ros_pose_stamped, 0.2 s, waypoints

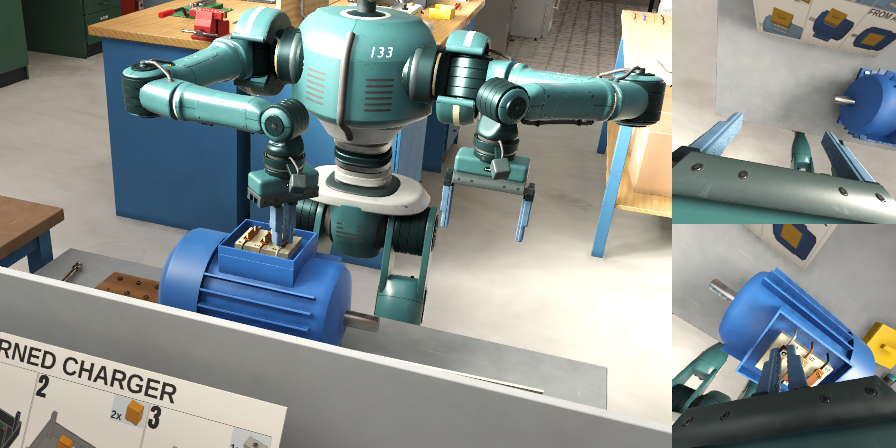R 422 -13 257, 0 0 -100, 77 -64 0, 9. L 378 316 325, 0 -1 -100, 0 -100 1, 110. Base. Camera 1507 409 850, -86 -26 -44, -31 95 5
right_pose: {position: {x: 0.4224, y: -0.0129, z: 0.2573}, orientation: {x: -0.906, y: -0.423, z: -0.001, w: 0.000}}
right_gripper: {position: 0.0091}
left_pose: {position: {x: 0.3781, y: 0.3158, z: 0.3248}, orientation: {x: 1.000, y: 0.000, z: 0.000, w: 0.004}}
left_gripper: {position: 0.1100}
base: {forward: 0.0000, left: 0.0000, turn_left: 0.000}

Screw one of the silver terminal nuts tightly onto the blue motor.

right_pose: {position: {x: 0.4223, y: -0.0128, z: 0.2573}, orientation: {x: -0.945, y: -0.326, z: -0.001, w: 0.000}}
right_gripper: {position: 0.0001}
left_pose: {position: {x: 0.3782, y: 0.3158, z: 0.3246}, orientation: {x: 1.000, y: 0.000, z: 0.000, w: 0.004}}
base: {forward: -0.0001, left: -0.0001, turn_left: 0.000}
